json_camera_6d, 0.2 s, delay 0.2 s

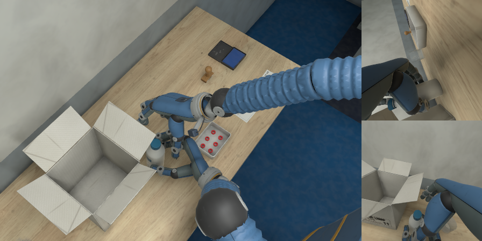R -74 54 1217, -28 66 70, -71 -63 31, 136, tips 27 -7 198, 41 153 201, 11 155 200, -18 64 106. L -85 135 1346, -95 3 30, -13 87 -48, 60, tips 26 -31 198, 36 -117 200, 7 -117 200, -22 -115 194. Camera 1329, 4 -47 -88
{"right": {"position": [-0.074, 0.054, 1.217], "rotation": [-0.643, 0.408, -0.648, -0.712, -0.630, 0.310], "gripper": 0.136, "thumb": [0.027, -0.007, 0.198], "index": [0.041, 0.153, 0.201], "middle": [0.011, 0.155, 0.200], "ring": [-0.018, 0.064, 0.106]}, "left": {"position": [-0.085, 0.135, 1.346], "rotation": [0.272, 0.493, 0.827, -0.127, 0.870, -0.477], "gripper": 0.060, "thumb": [0.026, -0.031, 0.198], "index": [0.036, -0.117, 0.200], "middle": [0.007, -0.117, 0.200], "ring": [-0.022, -0.115, 0.194]}}

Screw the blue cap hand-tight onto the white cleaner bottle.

{"right": {"position": [-0.083, 0.072, 1.230], "rotation": [-0.616, 0.470, -0.632, -0.750, -0.597, 0.286], "gripper": 0.115, "thumb": [0.027, 0.002, 0.198], "index": [0.041, 0.147, 0.200], "middle": [0.011, 0.143, 0.200], "ring": [-0.018, 0.064, 0.106]}, "left": {"position": [-0.085, 0.135, 1.347], "rotation": [0.270, 0.491, 0.828, -0.129, 0.871, -0.474], "gripper": 0.045, "thumb": [0.030, -0.058, 0.193], "index": [0.036, -0.102, 0.197], "middle": [0.007, -0.108, 0.198], "ring": [-0.022, -0.112, 0.193]}}
